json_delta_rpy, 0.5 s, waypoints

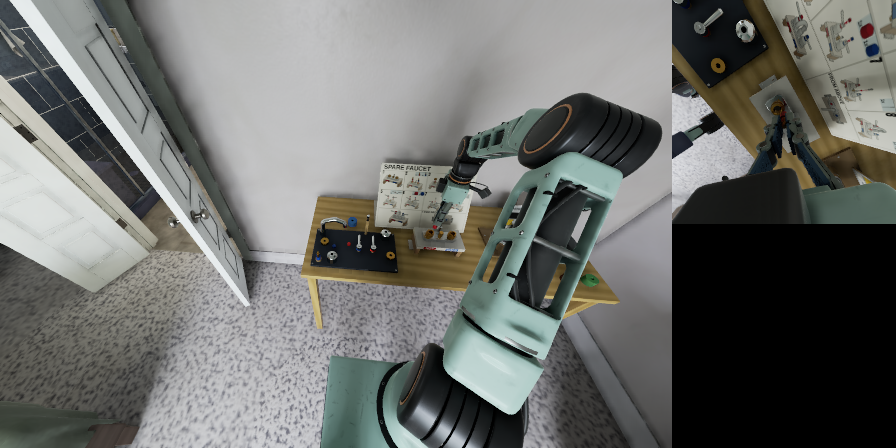R 590 -172 141, 1 0 -100, 97 -26 1, 8. Base. Camera -2 143 739, 66 7 -75, 10 -99 0

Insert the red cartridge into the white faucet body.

{"arm": {"position": {"x": -8.7, "y": 11.6, "z": -7.9}, "rotation": {"roll": 0.3, "pitch": 0.0, "yaw": 0.0}, "grip": 0.00}}
